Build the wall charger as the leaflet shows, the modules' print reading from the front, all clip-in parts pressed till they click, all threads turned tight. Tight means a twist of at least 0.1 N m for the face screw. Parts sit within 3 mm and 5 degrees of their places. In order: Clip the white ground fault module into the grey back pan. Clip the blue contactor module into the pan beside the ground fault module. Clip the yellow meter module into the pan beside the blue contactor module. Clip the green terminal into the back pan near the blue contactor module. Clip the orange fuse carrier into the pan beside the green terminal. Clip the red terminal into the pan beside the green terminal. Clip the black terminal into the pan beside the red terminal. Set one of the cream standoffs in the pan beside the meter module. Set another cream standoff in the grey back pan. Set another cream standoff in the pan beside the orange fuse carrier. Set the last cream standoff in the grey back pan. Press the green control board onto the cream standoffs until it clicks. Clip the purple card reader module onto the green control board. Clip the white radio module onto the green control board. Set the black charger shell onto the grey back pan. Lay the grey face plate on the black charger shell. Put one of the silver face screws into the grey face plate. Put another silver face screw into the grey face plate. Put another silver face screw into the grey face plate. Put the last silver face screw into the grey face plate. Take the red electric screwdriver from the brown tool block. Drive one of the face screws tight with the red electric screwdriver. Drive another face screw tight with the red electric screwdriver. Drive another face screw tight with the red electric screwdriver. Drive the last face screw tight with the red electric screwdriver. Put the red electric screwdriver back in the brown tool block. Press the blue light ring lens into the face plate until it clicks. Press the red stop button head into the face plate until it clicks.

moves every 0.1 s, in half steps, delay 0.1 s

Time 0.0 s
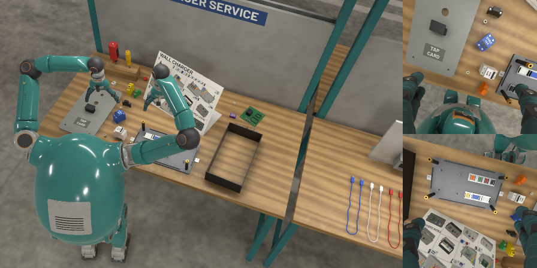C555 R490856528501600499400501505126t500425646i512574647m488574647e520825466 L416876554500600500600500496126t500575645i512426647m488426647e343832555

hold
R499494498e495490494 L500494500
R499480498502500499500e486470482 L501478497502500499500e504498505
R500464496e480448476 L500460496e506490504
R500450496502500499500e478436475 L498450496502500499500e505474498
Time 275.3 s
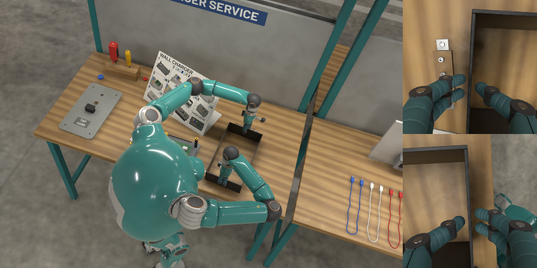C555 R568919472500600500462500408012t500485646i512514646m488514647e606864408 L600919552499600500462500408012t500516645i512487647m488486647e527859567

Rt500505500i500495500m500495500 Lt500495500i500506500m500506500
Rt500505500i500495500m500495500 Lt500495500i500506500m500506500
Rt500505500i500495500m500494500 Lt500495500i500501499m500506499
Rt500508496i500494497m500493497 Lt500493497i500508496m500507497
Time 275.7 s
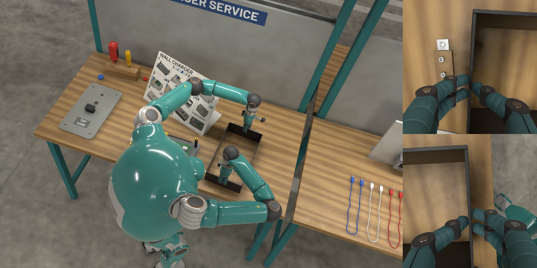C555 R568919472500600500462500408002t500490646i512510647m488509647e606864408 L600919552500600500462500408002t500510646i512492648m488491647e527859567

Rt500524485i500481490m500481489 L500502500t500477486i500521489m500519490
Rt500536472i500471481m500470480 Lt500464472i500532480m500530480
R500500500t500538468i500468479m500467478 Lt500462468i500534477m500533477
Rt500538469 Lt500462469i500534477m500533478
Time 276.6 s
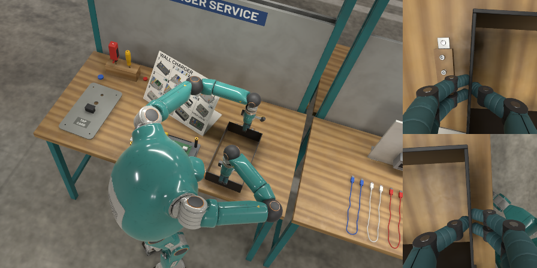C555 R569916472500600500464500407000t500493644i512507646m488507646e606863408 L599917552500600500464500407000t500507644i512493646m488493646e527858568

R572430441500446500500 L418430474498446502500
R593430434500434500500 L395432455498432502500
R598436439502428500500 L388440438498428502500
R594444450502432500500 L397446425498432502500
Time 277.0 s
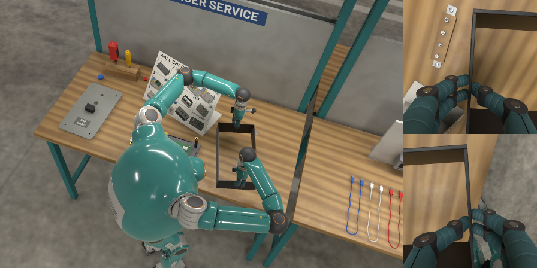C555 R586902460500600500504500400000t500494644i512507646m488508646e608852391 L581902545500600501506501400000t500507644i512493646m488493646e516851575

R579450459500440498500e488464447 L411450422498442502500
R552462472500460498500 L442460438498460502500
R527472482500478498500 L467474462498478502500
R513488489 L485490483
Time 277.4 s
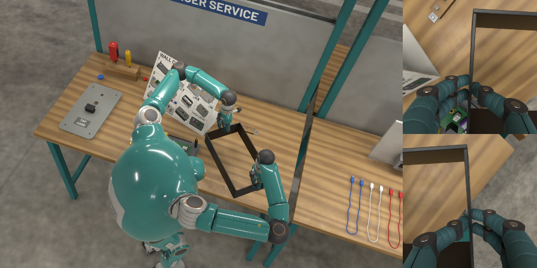C555 R600892452500600501541501409000t500493644i512507646m488507646e605845379 L565892530501600501542500409000t500508644i512494646m488494646e509846578

R504496496500498500500 L496496496498498502500
hold
L502500502
B500500501
B498501506
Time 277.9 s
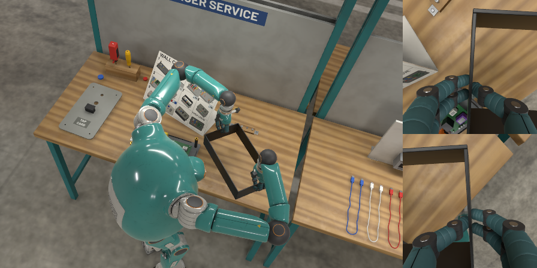C555 R601891451500600500544500410000t500493644i512507646m488507646e605844378 L564892529500600500544500410000t500508644i512494646m488494646e510845578

B494501515
B489502527
B485502538
B481503548
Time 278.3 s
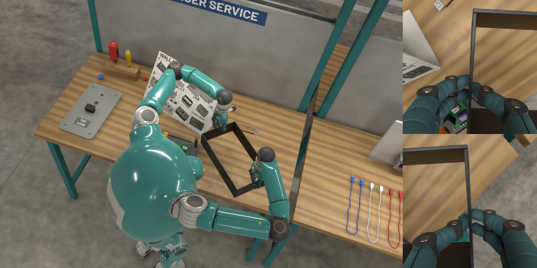C555 R598891456500600500548501412000t500493644i512507646m488507646e606844382 L558892531500600500548500412000t500508644i512494646m488494646e502845578

B478503556
R500502498 B476503563
B474503568
B471504573
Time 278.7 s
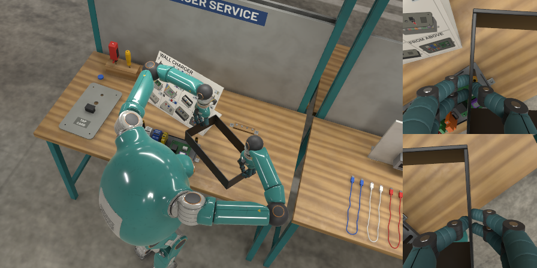C555 R587891470500600500562500421000t500493644i512507646m488507646e606844399 L534892537500600500562500421000t500508644i512494646m488494646e471845574

B470504577
B470503578
B470503577
B471503574
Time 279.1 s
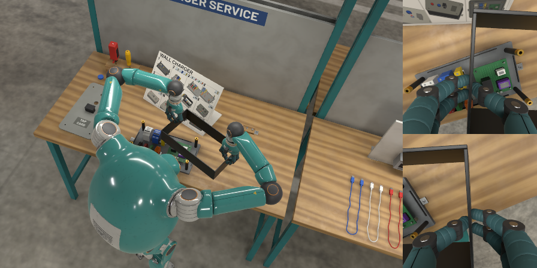C555 R567891486500600500578500438000t500493644i512507646m488507646e603844421 L500892540500600500578500438000t500508644i512494646m488494646e430845561

B473503570
B475503565
B478503557
B481503549
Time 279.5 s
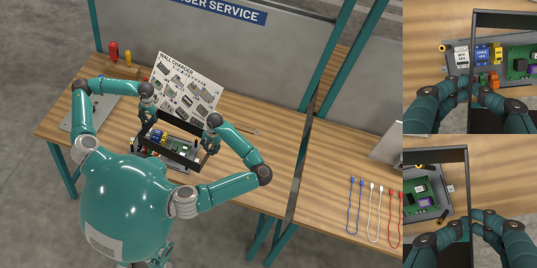C555 R546891496500600500590500456000t500493644i512507646m488507646e595844441 L469892534500600500590500456000t500508644i512494646m488494646e396845540

B484503540
B488502531
B493501519
B497501508
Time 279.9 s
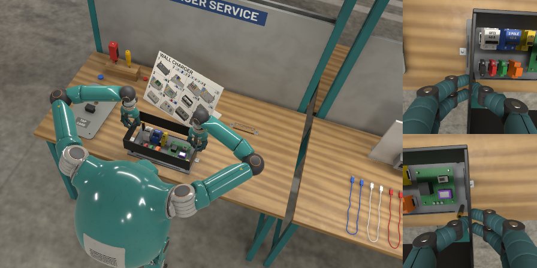C555 R532891500500600500595500468000t500493644i512507646m488507646e588844451 L451892527500600500595500468000t500508644i512494646m488494646e378845524

hold
hold
R502500499
hold
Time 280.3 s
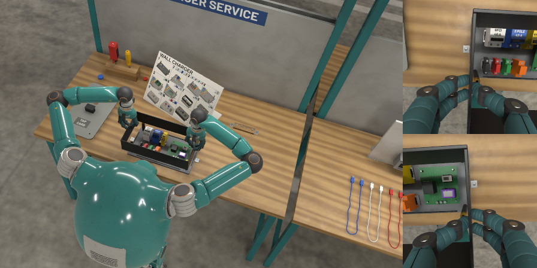C555 R531891500500600500595500469000t500493644i512507646m488507646e587844452 L449892527500600500595500469000t500508644i512494646m488494646e376845522

hold
hold
R503502513500500500500 L503502513500500500500
R508504525 L509504526
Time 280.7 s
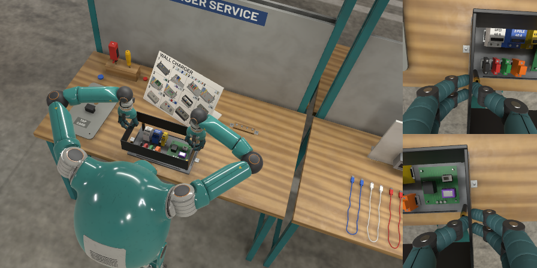C555 R531891500500600500595500469000t500493644i512507646m488507646e587844452 L449892527500600500595500469000t500508644i512494646m488494646e376845522

R512508537 L512506539
R513508541500502500500 L514508545
R511506535 L512506537
R506504523 L508504525
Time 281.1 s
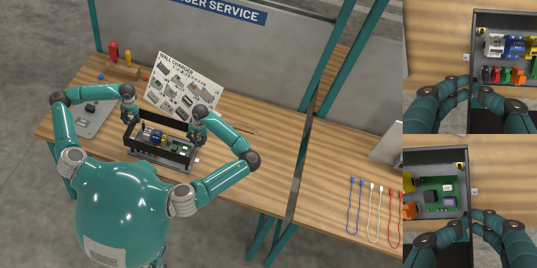C555 R533892507500600500595500469000t500493644i512507646m488507646e585846455 L452893534500600500595500470000t500508644i512494646m488494646e379846523

R503502510t500537470i500468479m500467478
hold
hold
hold
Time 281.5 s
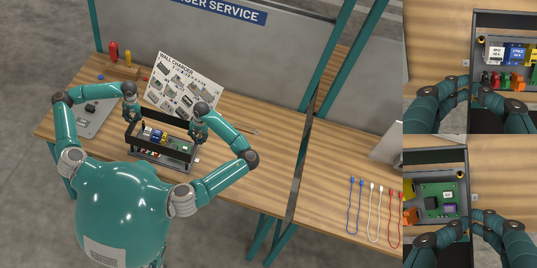C555 R534893511500600500595500469000t500493644i512507646m488507646e584846457 L453894537500600500595500469000t500508644i512494646m488494646e381847524

R499504498 L500504500
R499512496 L500510500
R499524496 L500522497499502498500
R500534497 L500534497
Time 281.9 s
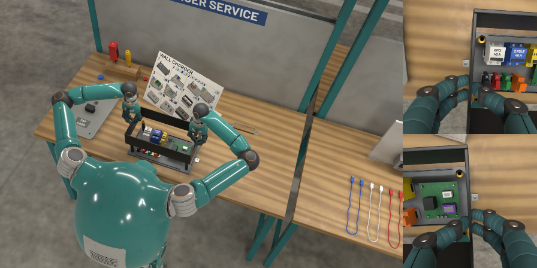C555 R534895510500600500595500469000t500493644i512507646m488507646e584847457 L453896537500600500595500469000t500508644i512494646m488494646e380847524

R499544498 L502544499
R500550500 L502550499
R500552500501500502500 L500550500
R500548500 L500548500
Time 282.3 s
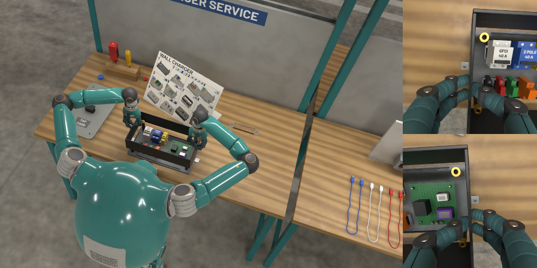C555 R534906510500600500595500469000t500493644i512507646m488507646e585852456 L453906537500600499595500469000t500508644i512494646m488494646e380852524

R499538498 L502538499
R499528498 L502526499
R498512501 L500512500
L500504500
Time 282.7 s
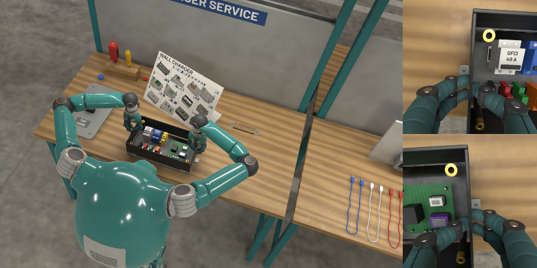C555 R534913510500600500595500469000t500493644i512507646m488507646e585856455 L453914537500600500595500469000t500508644i512494646m488494646e380857523

hold
hold
R500500500 L502500499
R500502500 L502502499
R500504500 L502504499
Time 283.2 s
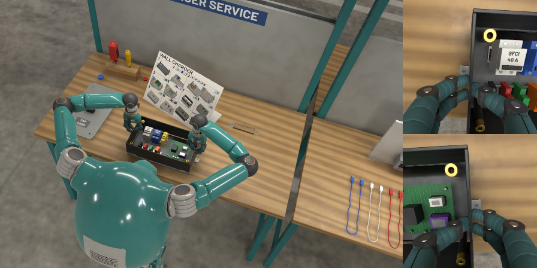C555 R534914510500600500595500469000t500493644i512507646m488507646e585856455 L453914537500600500595500469000t500508644i512494646m488494646e380857523

R500506500 L502506499
R500508500 L502508499
R500508500 L502508499
R498508501 L502508499
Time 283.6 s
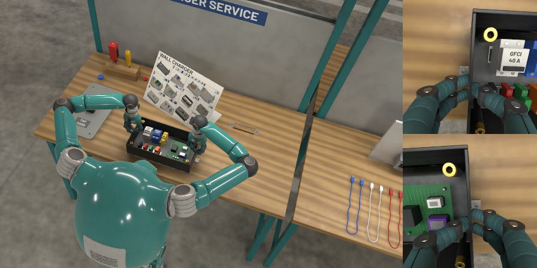C555 R534915510499600500595501469000t500493644i512507646m488507646e585857455 L453916537500600500595500469000t500508644i512494646m488494646e380858523

R498508501 L502508499
R500508500 L502508499
hold
R500500500 L500500500
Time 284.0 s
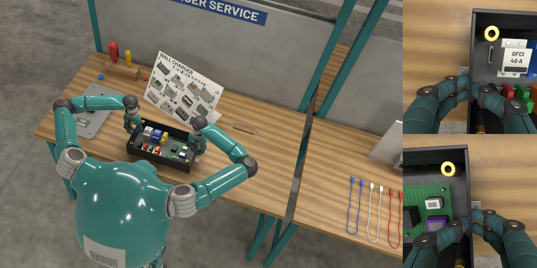C555 R534916510500600501595501469000t500494644i512507646m488507646e585858455 L453917537500600500595500469000t500507644i512494646m488494646e380859523

hold
L501500502
hold
hold
Rt500536471m500466478
L500500500
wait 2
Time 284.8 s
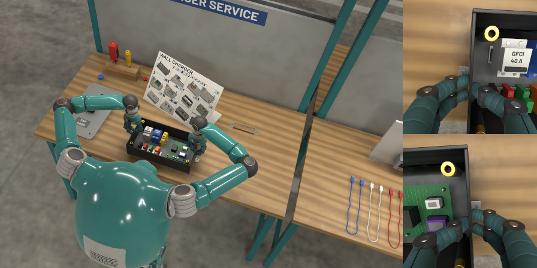C555 R534916510500600500595501469000t500493644i512507646m488507646e585858455 L453917537500600500595500469000t500508644i512494646m488494646e380859523

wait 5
R500500503500500500500t500534475i500470481m500469480 L500500500500500500500t500465473i500530482m500530481
Rt500517491i500485493m500485493 Lt500482490i500515493m500515493
Rt500499500i500500501m500500501 Lt500501500i500500501m500500501
Rt500498500i500502500m500502500 Lt500502500i500498500m500498500
R500502500t500498500i500503500m500503500 Lt500502500i500497500m500497500
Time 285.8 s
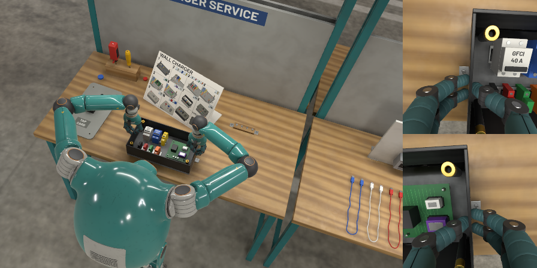C555 R534916510500600500595500469000t500491645i512509647m488509647e585858455 L453917537500600500595500469000t500510645i512492647m488492647e380859523

Rt500497499i500503499m500503499 Lt500503499i500497499m500497499
Rt500490500i500510500m500510500 Lt500510500i500489499m500489499
Rt500481500i500518500m500517500 Lt500519501i500481500m500482500
Rt500483501i500515500 Lt500525501i500475500m500475500
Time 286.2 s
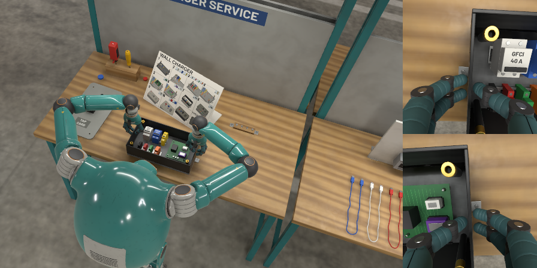C555 R534917510499600500595501469012t500485645i512515646m488515646e585858455 L453917537500600500595500469013t500516644i512486646m488486646e380859523

Ri500510500 Lt500521500i500478500m500478500
Lt500513500i500486500m500486500
Rm500502500 Lm500493500
hold
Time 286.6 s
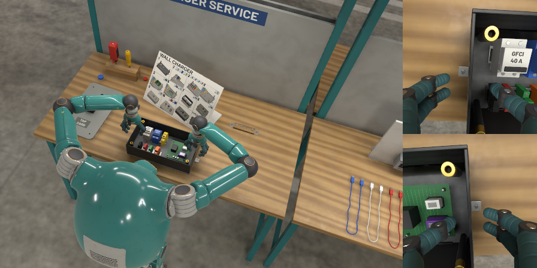C555 R534916510499600500595501469039t500471645i512527646m488527647e585858455 L453917537500600500595500469059t500539645i512462647m488463646e380859523

hold
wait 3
R500484500 L500486500
R500464500 L500466500
R508440491500506500500 L485452513
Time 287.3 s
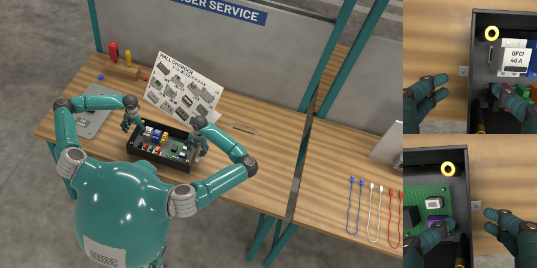C555 R534915510499600500595501469040t500471645i512527646m488528647e585857455 L453916537500600500595500469062t500540645i512461647m488461646e380858523

R522420474500516500500 L457448530
R537416456500524500500 L433464545
R548424442498532501500 L418490555500502500500
R556432433497538500500 L412508560
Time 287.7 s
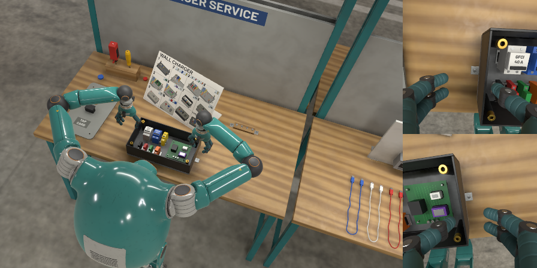C555 R538899505500600501591501459040t500471645i512527646m488528647e589849449 L444906543500600500595500469062t500540645i512461647m488461646e373852521

R559436430499540498500 L413512562
R559436430500544500500 L412512563503502500500
R559438430498544501500 L411512561
R558436429497544500500 L409514563501502502500
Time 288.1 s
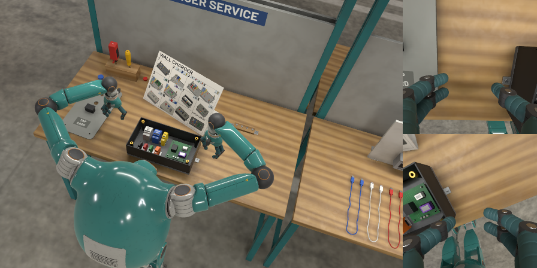C555 R551885489500600501574501433040t500471645i512527646m488528647e596839430 L425908556500600500595500467062t500540645i512461647m488461646e362851515

R559436430497544500500 L411514561500502500500
R559436430497542500500 L411514561500502500500
R559438430500538500500 L412512560501502502500
R556442436500534500500 L417516556
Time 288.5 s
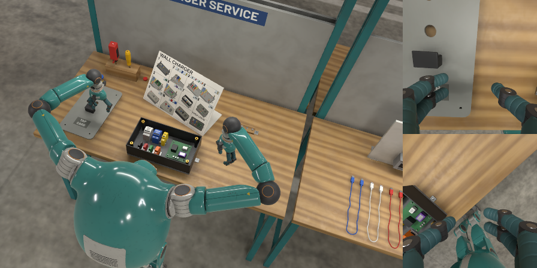C555 R564871474500600500548500412040t500471645i512527646m488528647e596829408 L405911569501600499594499466062t500540645i512461647m488461646e357851512

R549448441497526500500 L429518549
R537460456497516500500 L453524534
R524474472500510500500 L480528517
R514486486 L495522504
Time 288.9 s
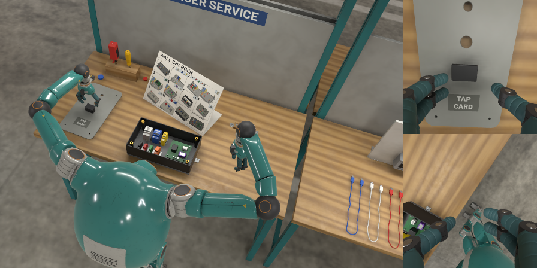C555 R575859461500600500529500404040t500471645i512527646m488528647e592822392 L389915579500600500594500466062t500540645i512461647m488461646e358853512

hold
hold
hold
L498512501502502499500
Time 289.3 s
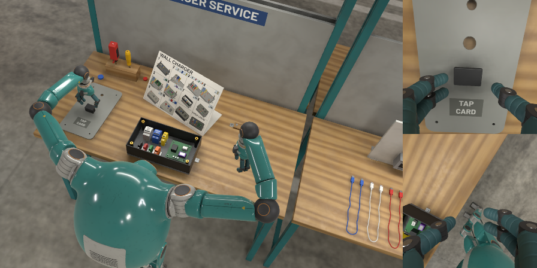C555 R576857459500600500527500404040t500471645i512527646m488528647e591821389 L388918580500600500594500465062t500540645i512461647m488461646e358854512

L494528502
L496544501
L497550500
L500540500
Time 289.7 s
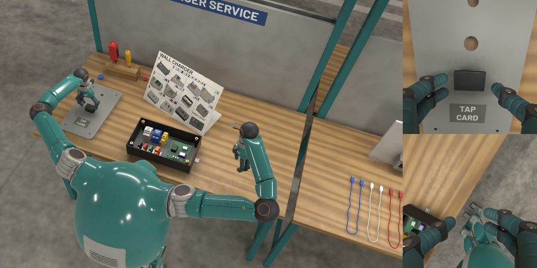C555 R576858459500600500527500404040t500471645i512527646m488528647e591821389 L388923580500600500594500465062t500540645i512461647m488461646e358857512

L502526499
L500512500
hold
L500500500
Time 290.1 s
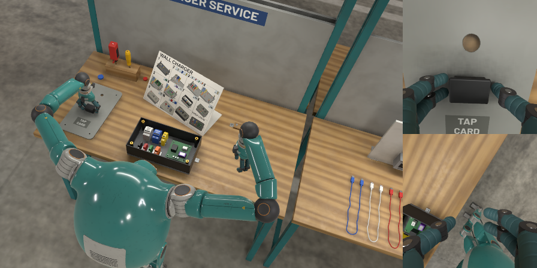C555 R576858459500600500527500404040t500471645i512527646m488528647e591821390 L388930580500600501594500465062t500540645i512461647m488461646e358859512

hold
Lt500496500i500504500m500504500
Lt500488500i500512500m500512500
Lt500488500i500512500m500512500
Lt500495500i500504500m500503500
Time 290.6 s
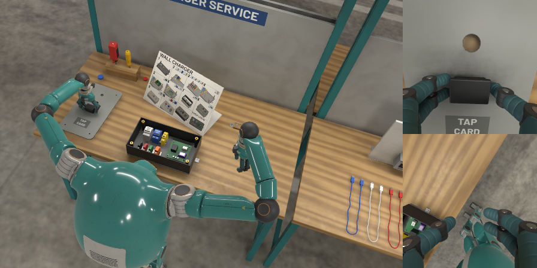C555 R576858459500600500527500404040t500471645i512527646m488528647e591821390 L388930580500600501594500465049t500534646i512467647m488467647e358859512

Lt500488497i500509498m500509498
Lt500470488i500522493m500522493
Lt500457477i500535486m500535486
Lt500457477i500535486m500535486
Lt500456476i500537485m500537485
Lt500457477
